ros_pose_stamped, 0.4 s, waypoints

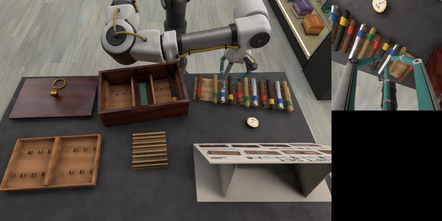R 471 -74 924, 1 3 -100, -65 -76 -3, 31, tips 0 -22 199, 18 11 199, -19 11 199. Base. Camera 775 -543 1541, -45 27 -85, 54 84 -2
pose: {position: {x: 0.4710, y: -0.0741, z: 0.9236}, orientation: {x: -0.938, y: 0.347, z: 0.002, w: 0.015}}
gripper: {position: 0.0306}
thumb: {thumb_x: 0.0000, thumb_y: -0.0218, thumb_z: 0.1994}
index: {index_x: 0.0183, index_y: 0.0107, index_z: 0.1995}
middle: {middle_x: -0.0190, middle_y: 0.0113, middle_z: 0.1992}
base: {forward: 0.0000, left: 0.0000, turn_left: 0.000}

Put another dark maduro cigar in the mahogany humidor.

pose: {position: {x: 0.4810, y: -0.0562, z: 0.9155}, orientation: {x: -0.934, y: 0.357, z: 0.002, w: 0.001}}
gripper: {position: 0.0310}
thumb: {thumb_x: 0.0000, thumb_y: -0.0226, thumb_z: 0.1995}
index: {index_x: 0.0195, index_y: 0.0108, index_z: 0.1995}
middle: {middle_x: -0.0187, middle_y: 0.0120, middle_z: 0.1999}
base: {forward: 0.0000, left: -0.0001, turn_left: 0.000}
